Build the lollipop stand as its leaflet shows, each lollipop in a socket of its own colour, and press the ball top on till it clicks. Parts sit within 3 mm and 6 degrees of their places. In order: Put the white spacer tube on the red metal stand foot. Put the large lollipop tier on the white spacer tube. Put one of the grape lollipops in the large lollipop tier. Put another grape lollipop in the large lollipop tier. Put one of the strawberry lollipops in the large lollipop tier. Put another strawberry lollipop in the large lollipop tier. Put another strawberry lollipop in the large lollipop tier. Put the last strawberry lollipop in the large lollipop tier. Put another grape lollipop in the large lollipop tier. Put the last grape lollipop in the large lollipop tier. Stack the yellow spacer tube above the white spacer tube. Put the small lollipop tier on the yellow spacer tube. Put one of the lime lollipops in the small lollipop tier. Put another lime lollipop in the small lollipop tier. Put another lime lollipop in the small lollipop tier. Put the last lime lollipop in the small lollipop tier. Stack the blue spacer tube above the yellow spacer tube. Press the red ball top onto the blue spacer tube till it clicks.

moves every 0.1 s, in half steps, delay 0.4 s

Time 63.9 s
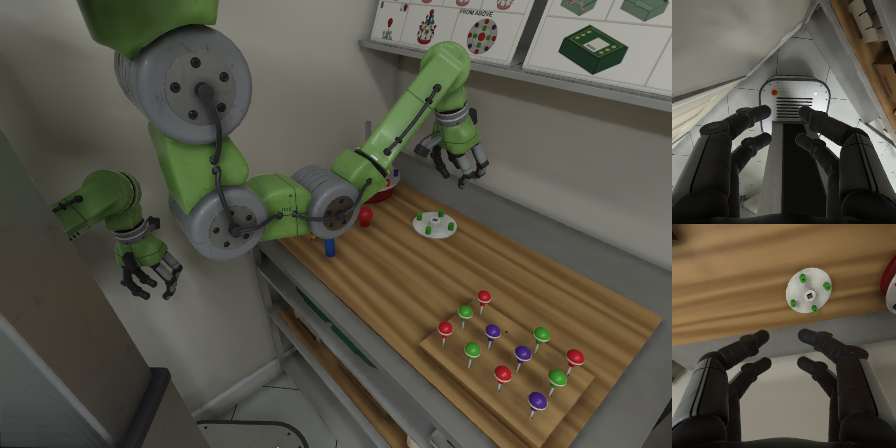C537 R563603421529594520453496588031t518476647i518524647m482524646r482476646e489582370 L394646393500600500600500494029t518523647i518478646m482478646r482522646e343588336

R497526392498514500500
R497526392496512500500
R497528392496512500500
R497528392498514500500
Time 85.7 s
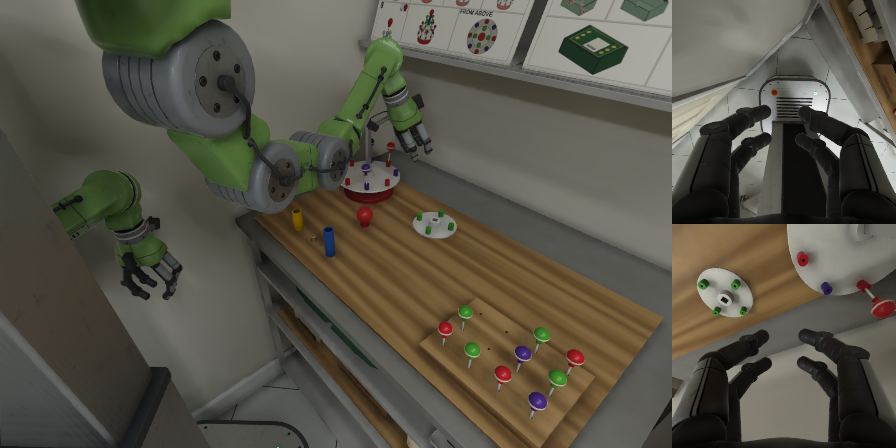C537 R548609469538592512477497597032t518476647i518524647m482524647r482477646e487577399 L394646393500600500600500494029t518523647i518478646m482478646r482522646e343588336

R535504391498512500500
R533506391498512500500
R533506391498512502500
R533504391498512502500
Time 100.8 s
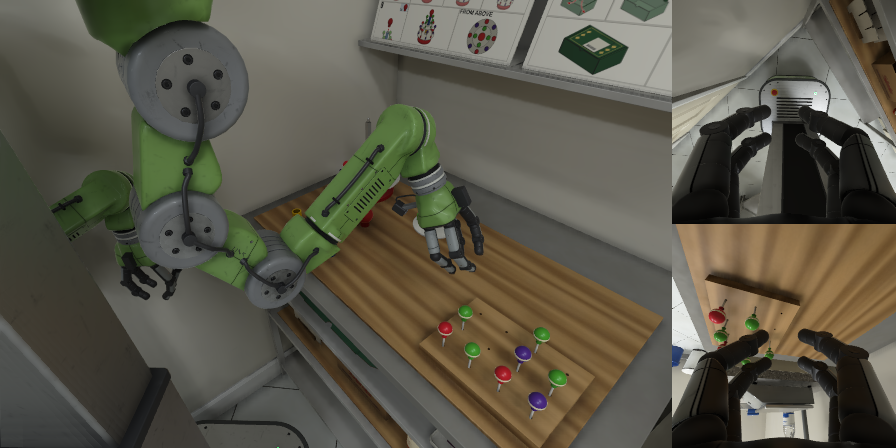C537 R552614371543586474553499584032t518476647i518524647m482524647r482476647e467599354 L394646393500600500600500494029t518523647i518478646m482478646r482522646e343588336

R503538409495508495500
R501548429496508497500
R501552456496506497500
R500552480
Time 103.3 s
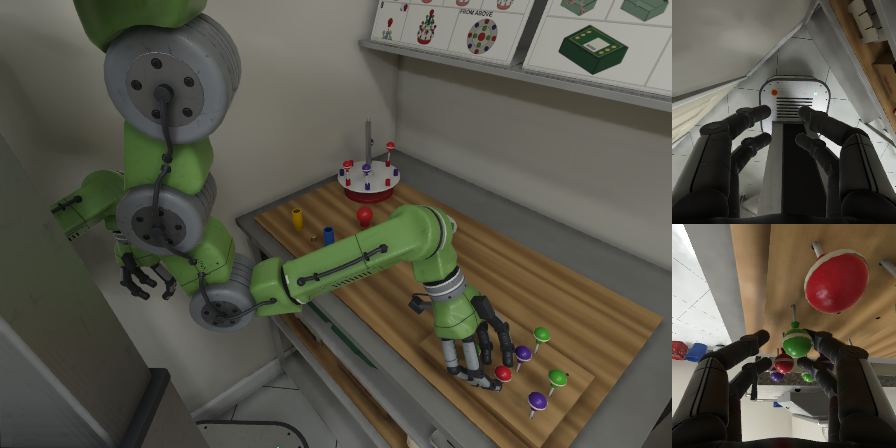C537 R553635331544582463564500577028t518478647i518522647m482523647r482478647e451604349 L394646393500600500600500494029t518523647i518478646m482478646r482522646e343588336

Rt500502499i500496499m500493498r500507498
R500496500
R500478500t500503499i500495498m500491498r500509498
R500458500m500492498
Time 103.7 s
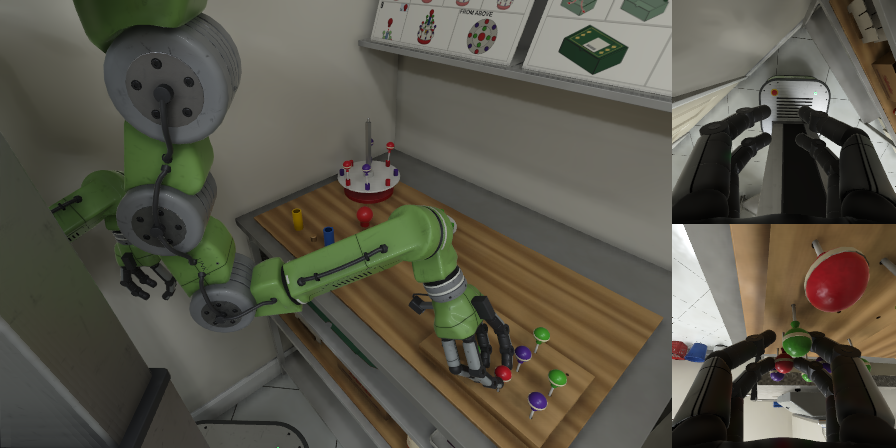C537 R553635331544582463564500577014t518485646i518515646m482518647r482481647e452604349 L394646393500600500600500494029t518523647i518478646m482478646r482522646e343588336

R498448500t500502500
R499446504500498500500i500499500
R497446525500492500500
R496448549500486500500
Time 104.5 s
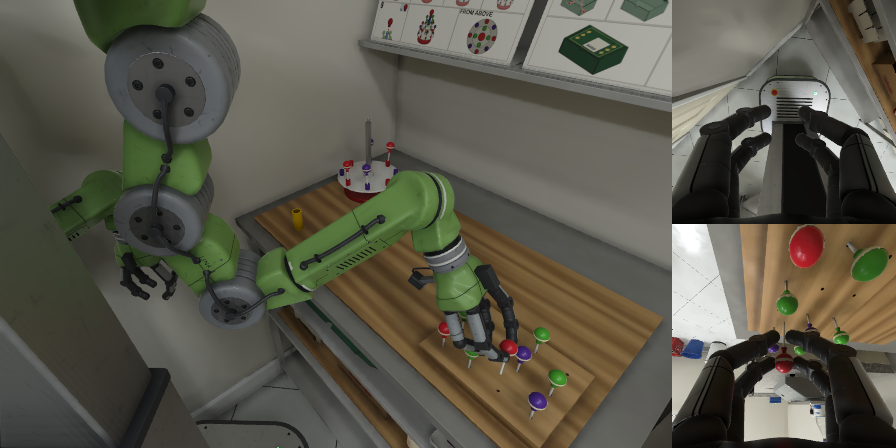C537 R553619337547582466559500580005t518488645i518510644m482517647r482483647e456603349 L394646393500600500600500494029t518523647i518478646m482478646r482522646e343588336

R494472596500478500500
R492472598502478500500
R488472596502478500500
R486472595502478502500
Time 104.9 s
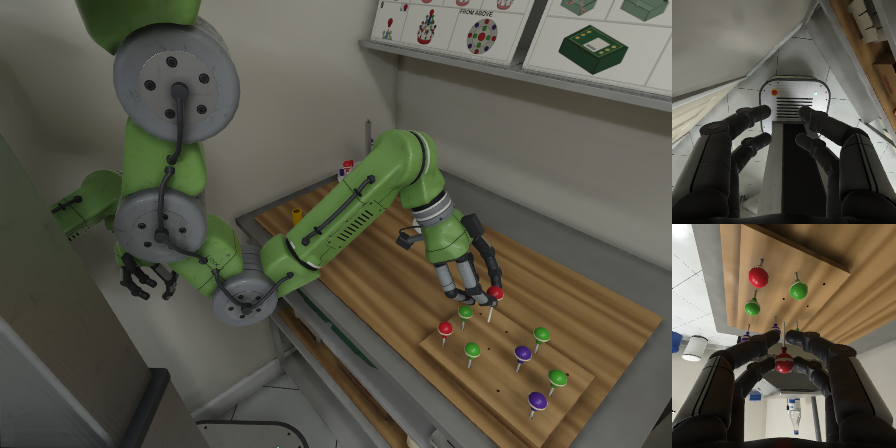C537 R552612354550582472549500587005t518488645i518510644m482517647r482483647e458601350 L394646393500600500600500494029t518523647i518478646m482478646r482522646e343588336

R482472595500478502500
R478472595500478500500
R475472594502478500500
R471472590502478500500
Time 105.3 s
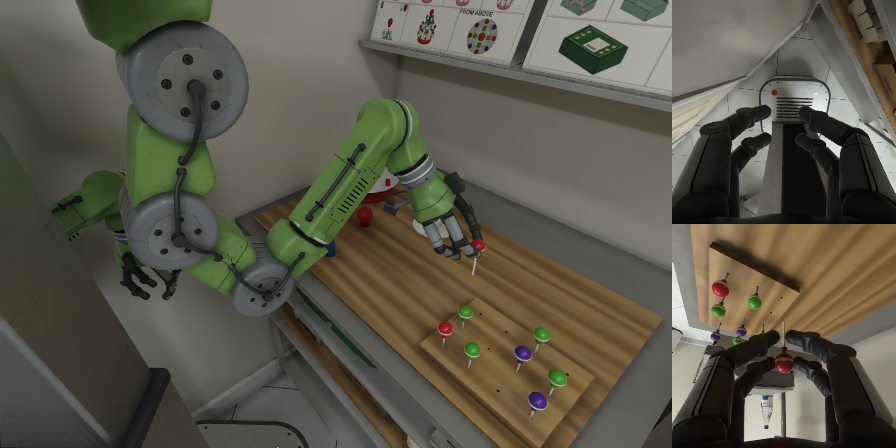C537 R550606375554582480534500594005t518488645i518510644m482517647r482483647e463600352 L394646393500600500600500494029t518523647i518478646m482478646r482522646e343588336

R469470591502478500500
R467470589502480500500
R463472589500478502500
R460470588500478502500
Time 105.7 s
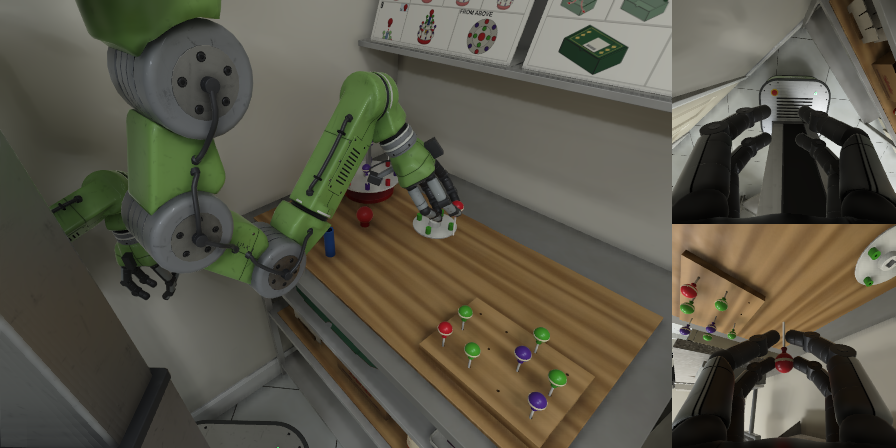C537 R546600395557582489519500598005t518488645i518510644m482517647r482483647e467597358 L394646393500600500600500494029t518523647i518478646m482478646r482522646e343588336

R460470588502478500500
R460470588502478500500
R460472586502478500500
R460472586502480500500
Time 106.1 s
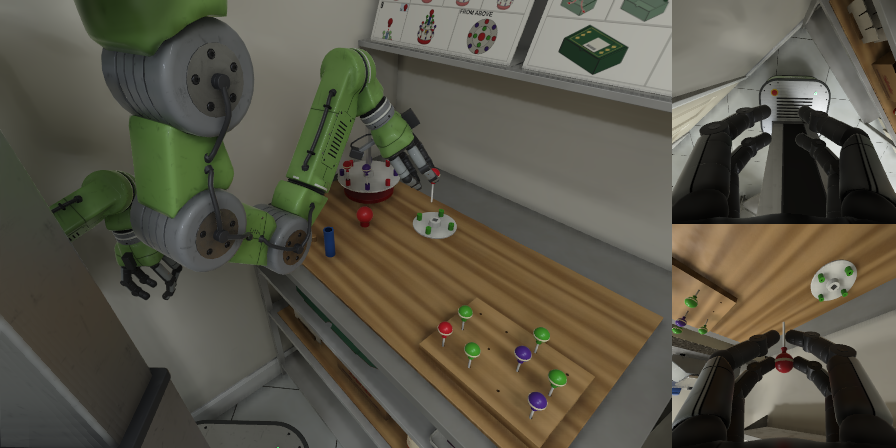C537 R538594415557582497504501600005t518488645i518510644m482517647r482483647e470593366 L394646393500600500600500494029t518523647i518478646m482478646r482522646e343588336

R460470586502478500500
R460470586500478502500
R460470586500478502500
R460470586502478500500
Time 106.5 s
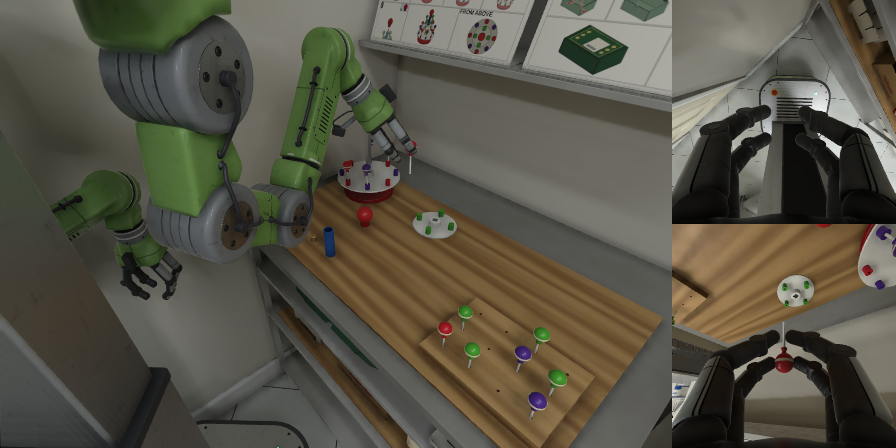C537 R530588434557582507488500599005t518488645i518509644m482517647r482483647e470588376 L394646393500600500600500494029t518523647i518478646m482478646r482522646e343588336

R460470586502478500500
R462470583502478500500
R462472585502478500500
R462474585502478500500
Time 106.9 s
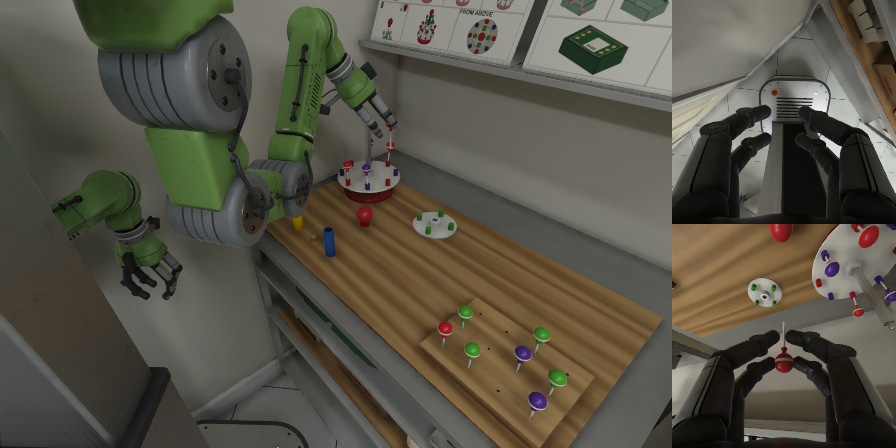C537 R521582454555582515473501596005t518488645i518509644m482517647r482483647e470582388 L394646393500600500600500494029t518523647i518478646m482478646r482522646e343588336

R464482583502480500500
R465492579502480500500
R467506573502480502500
R472518566502482502500
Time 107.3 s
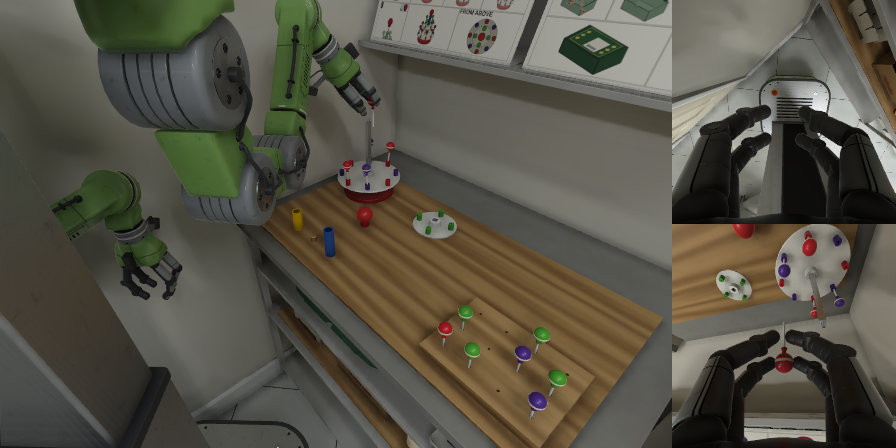C537 R513576473552582523458501591005t518488645i518509644m482517647r482483647e469576400 L394646393500600500600500494029t518523647i518478646m482478646r482522646e343588336

R477534555504484500500
R481548545504484500500
R486564532502482500500
R491576523502482500500
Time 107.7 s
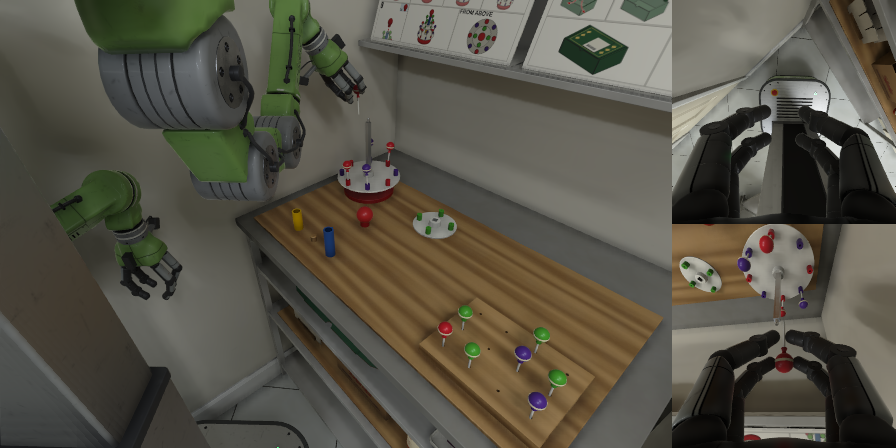C537 R505576490548582530446501584005t518488645i518509644m482517647r482483647e467571410 L394646393500600500600500494029t518523647i518478646m482478646r482522646e343588336

R498592512502480500500
R500600504502480500500
R504598498502480502500
R505588495502482502500
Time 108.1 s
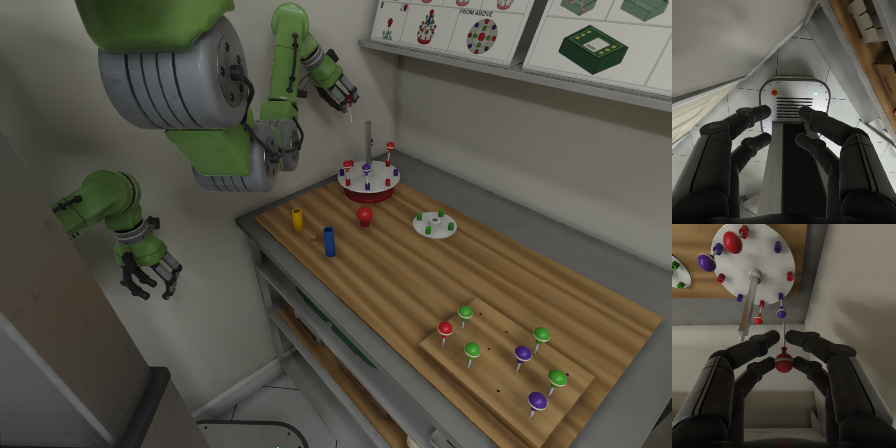C537 R501587500545582536436501577005t518488645i518509644m482517647r482483647e466573412 L394646393500600500600500494029t518523647i518478646m482478646r482522646e343588336

R505570493502488500500
R501550494502494500500
R501524496
hold
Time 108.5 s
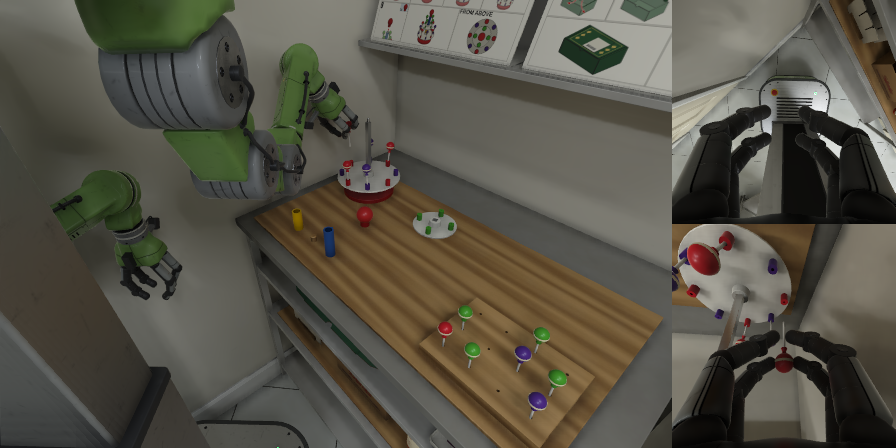C537 R501607502539582542426500567005t518488645i518509644m482517647r482483647e466582405 L394646393500600500600500494029t518523647i518478646m482478646r482522646e343588335

hold
hold
hold
hold
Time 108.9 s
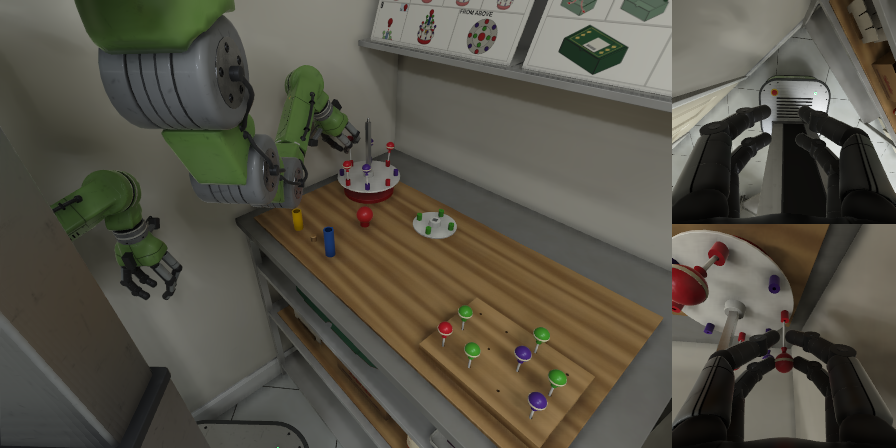C537 R501616502537582544423500564005t518488645i518509644m482517647r482483647e466587401 L394646393500600500600500494029t518523647i518478646m482478646r482522646e343588336

hold
R500498496
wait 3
R500498500
R500500504
R501502506500498500500
R500504502
R500504500
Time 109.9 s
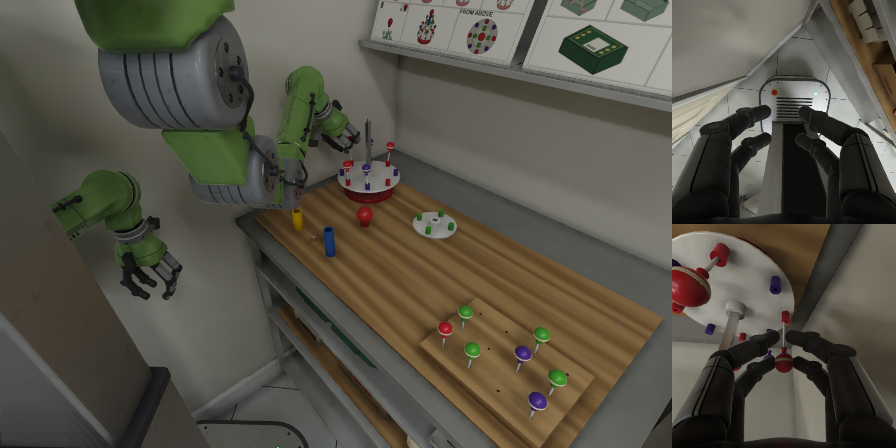C537 R501616501537582544423500564005t518488645i518509644m482517647r482483647e467587401 L394646393500600500600500494029t518523647i518478646m482478646r482522646e343588336

R502506498500500502500
R502508498500500504500
R504508498503500506500
R504508500
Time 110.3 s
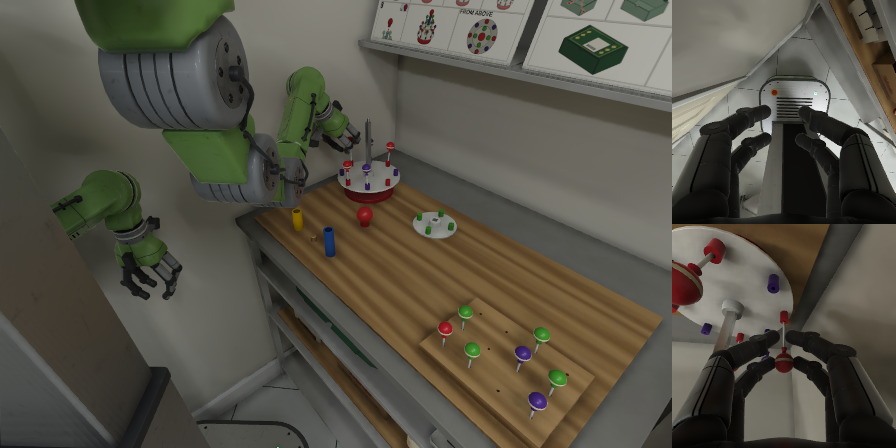C537 R501617502537582544423500564005t518488645i518509644m482517647r482483647e467587401 L394646393500600500600500494029t518523647i518478646m482478646r482522646e343588336

R504510500500500504500
R502510500
R502506498500500502500
R500502498
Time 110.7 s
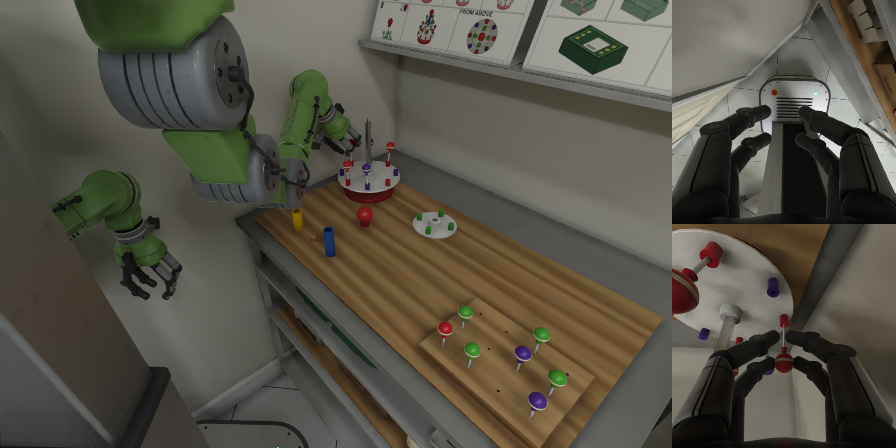C537 R502619503534583545423497564005t518488645i518509644m482517647r482483647e467587401 L394646393500600500600500494029t518523647i518478646m482478646r482522646e343588336

hold
hold
hold
Rr500508497
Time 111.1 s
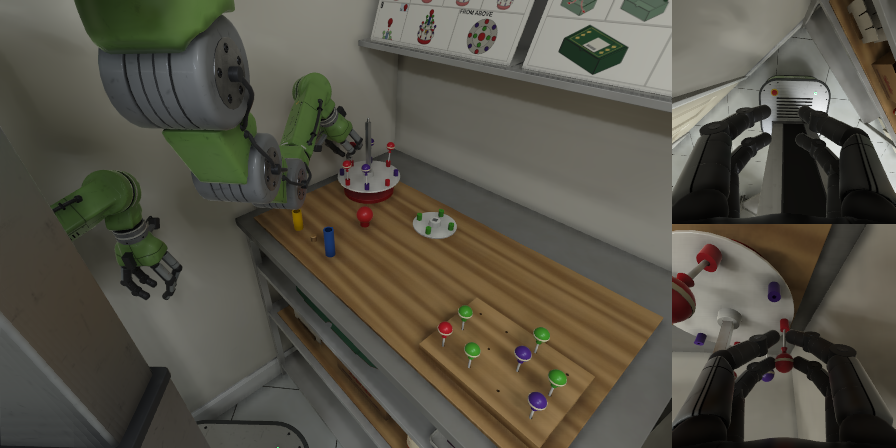C537 R503621503533583545423496564005t518488645i518509644m482517647r482483647e468587401 L394646393500600500600500494029t518523647i518478646m482478646r482522646e343588336

Rt500497501i500504501m500496499r500504498
Rt500491501i500510502m500502499r500498499
R500494498t500488502i500514503m500506500r500494500
R500474496t500491501i500511502m500507500r500494500
R499450494500502500500r500495500
R496438484498504502500m500502500r500498500
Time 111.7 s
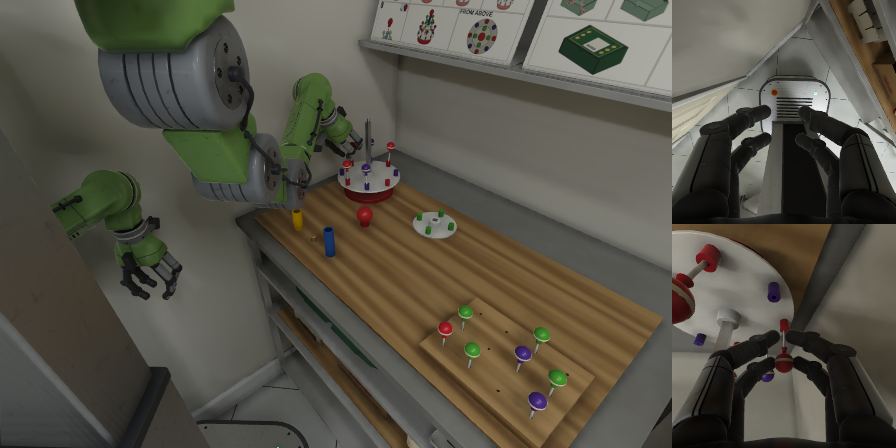C537 R502621503533583545423496564006t518488645i518510644m482517647r482482647e468587401 L394646393500600500600500494029t518523647i518478646m482478646r482522646e343588336

R492434471498504502500
R490444453496506502500
R488456439496506502500
R487472429496506502500
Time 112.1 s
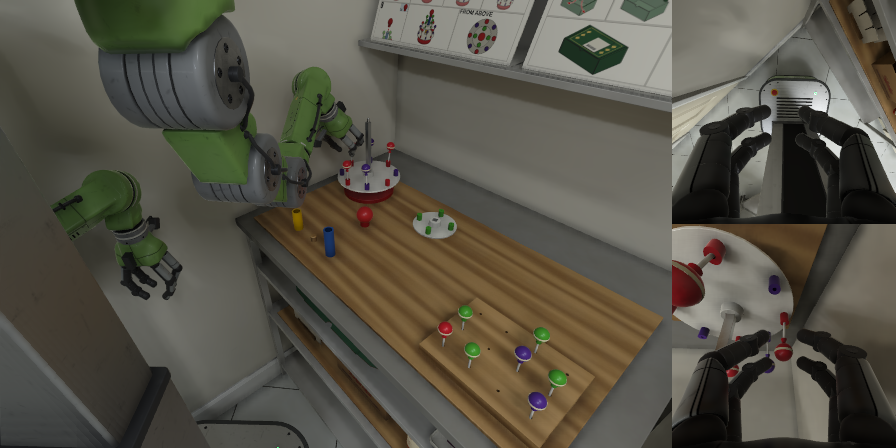C537 R503616502533583545423496564030t518476647i518523647m482524647r482477647e468586402 L394646393500600500600500494029t518523647i518478646m482478646r482522646e343588336

R485482425496506502500
R484490423496506502500
R486496423496506502500
R492500420496506500500
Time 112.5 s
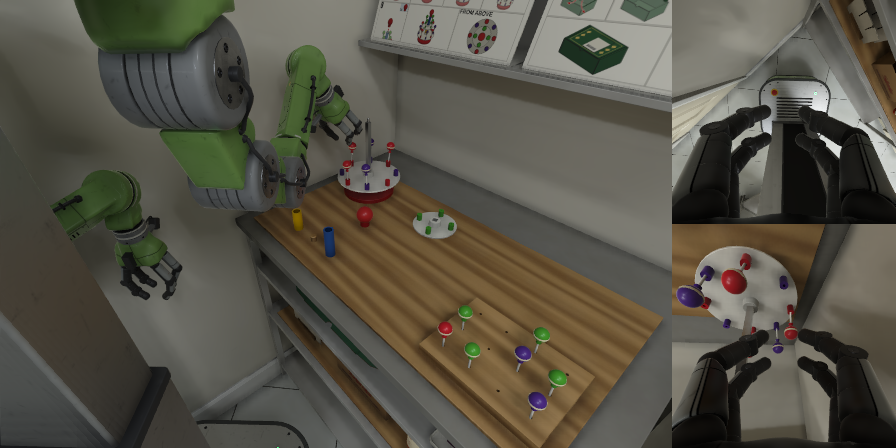C537 R501604493533584543426495567032t518476647i518524647m482524647r482476647e468586399 L394646393500600500600500494029t518523647i518478646m482478646r482523646e343588336

R496502420494506501500
R502502421494506503500e495508446 Le500502500
R508502422496506502500
R514504422496506502500
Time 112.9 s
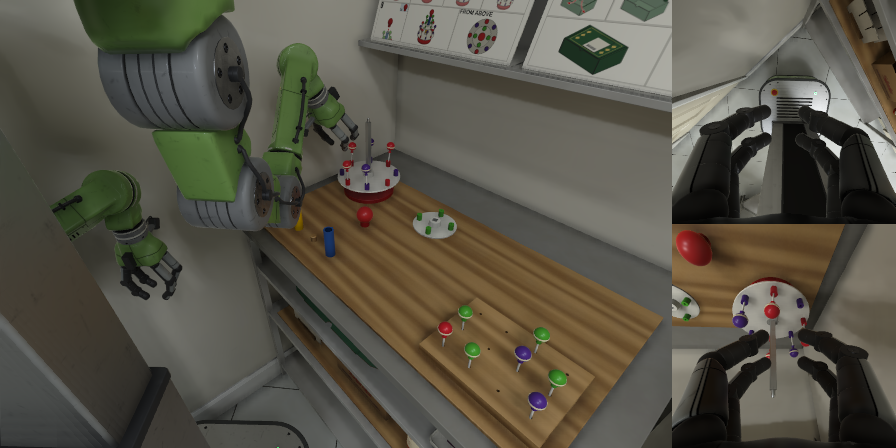C537 R498602477533585540429495570032t518476647i518524647m482524647r482476647e466591389 L394646393500600500600500494029t518523647i518478646m482478646r482522646e343588336

R521506423496506502500
R525506424496506502500
R529506426496506502500
R536508429494508503500
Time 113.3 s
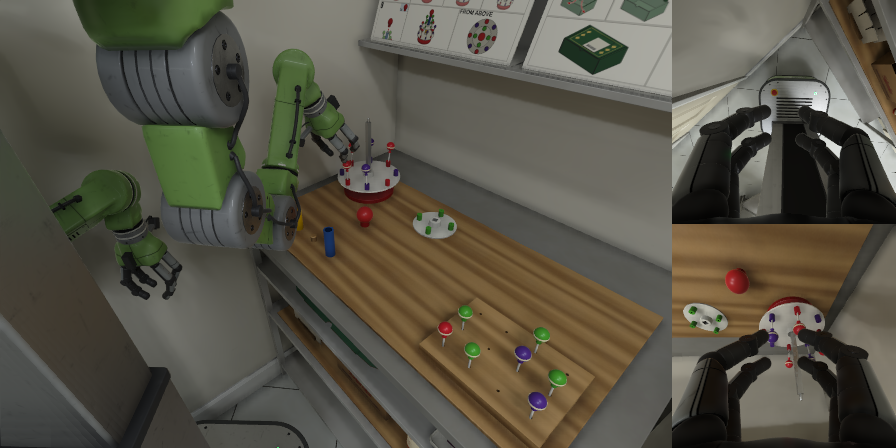C537 R498602461534587537431495573032t518476647i518524647m482524647r482476647e464594377 L394646393500600500600500494029t518523647i518478646m482478646r482523646e343588336

R538508431
R540508433496506500500
R542508432496506500500
R542508434496506502500
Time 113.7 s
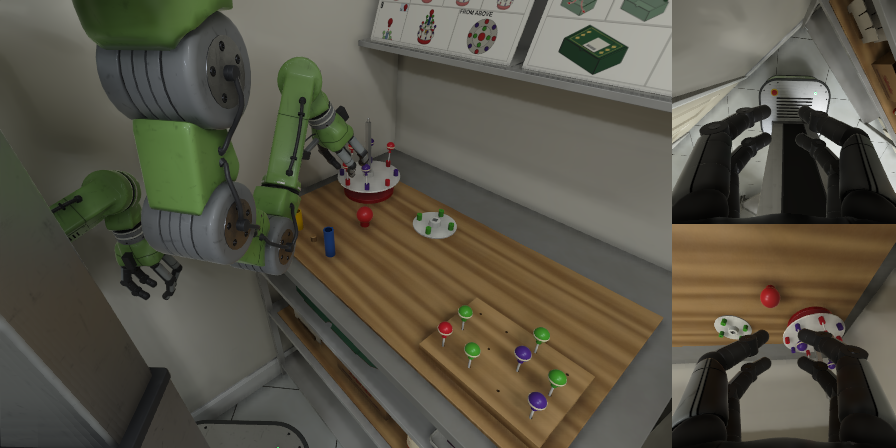C537 R503603445533588535434495575032t518476647i518524647m482524647r482476647e464596366 L394646393500600500600500494029t518523647i518478646m482478646r482523646e343588336

R540508433496506502500
R536510431496508500500
R534510431496508500500
R534510431496506500500
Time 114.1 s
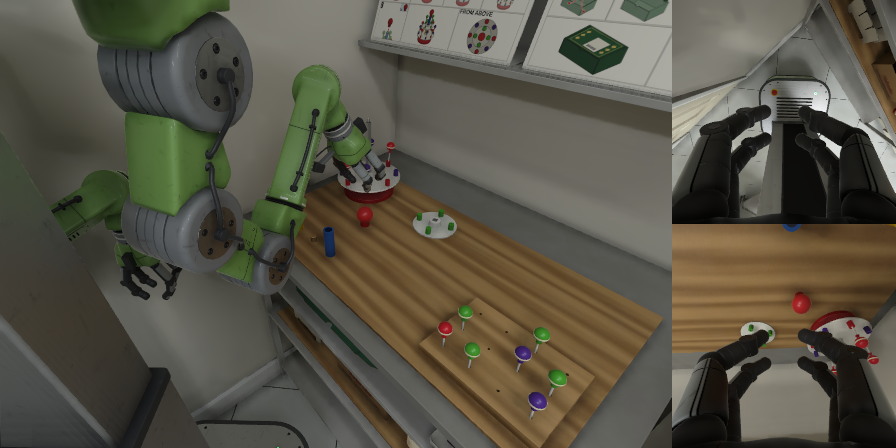C537 R512605431533589531438496578032t518476647i518524647m482524647r482476647e463597358 L394646393500600500600500494029t518523647i518478646m482478646r482523646e343588336

R532510430496506502500
R532512430496506502500
R530512430496506500500
R528512430498506500500
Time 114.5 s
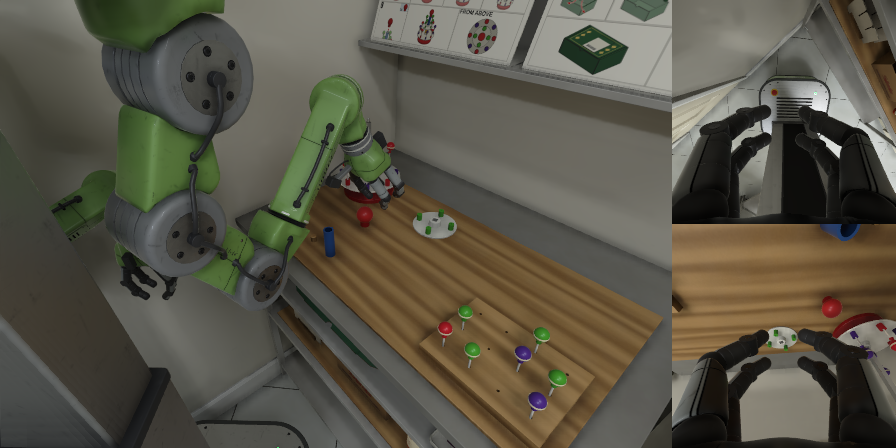C537 R520607416533590528442497581032t518476647i518524647m482524647r482476647e460598352 L394646393500600500600500494029t518523647i518478646m482478646r482522646e343588336

R527512428496506500500
R525512428496506500500
R523512429496506502500
R523514429496506502500
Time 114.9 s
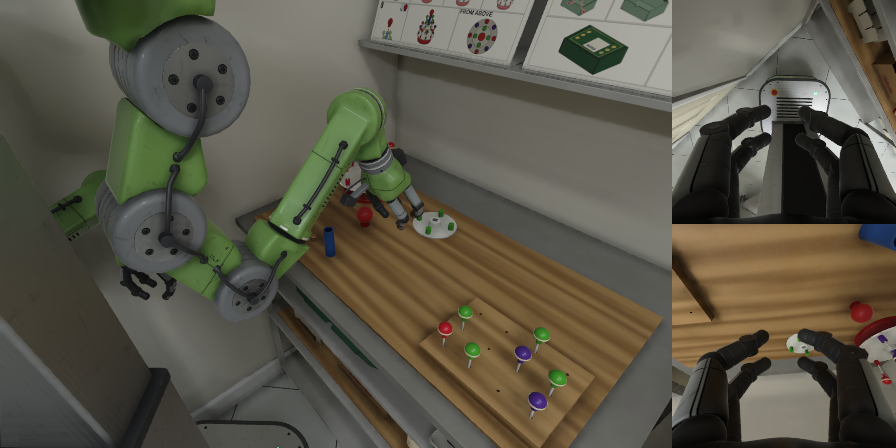C537 R527609401533591525445497583032t518476647i518524647m482524647r482476647e457598348 L394646393500600500600500494029t518523647i518478646m482478646r482523646e343588336

R523514429496506500500
R523514429496508500500
R523516429496508502500
R523518429496506502500
